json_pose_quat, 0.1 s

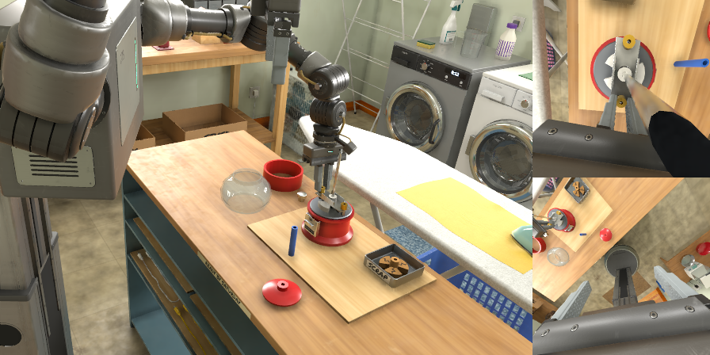R 379 -77 579, 0 0 -100, 0 -100 0, 110. L 584 310 132, 5 -11 -99, -92 -40 0, 17. Base. Camera 283 -896 828, 11 87 -49, 99 -7 8
{"right": {"position": [0.379, -0.077, 0.579], "rotation": [0.000, 1.000, 0.000, 0.000], "gripper": 0.110}, "left": {"position": [0.584, 0.310, 0.132], "rotation": [0.036, 0.834, -0.549, 0.051], "gripper": 0.017}, "base": [0.000, 0.000, 0.000]}

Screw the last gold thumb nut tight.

{"left": {"position": [0.585, 0.311, 0.132], "rotation": [0.047, 0.676, -0.734, 0.041], "gripper": 0.013}}
